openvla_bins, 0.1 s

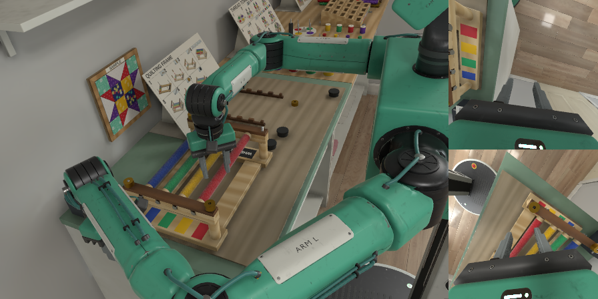R -21 53 962, 11 79 61, -95 25 -16, 48. L -239 219 845, 10 78 62, -35 61 -71, 44. Base. Camera 1677, -10 -78 -61

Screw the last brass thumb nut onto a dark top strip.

138 116 145 126 113 116 110 128 128 128 128 128 128 101 128 128 128
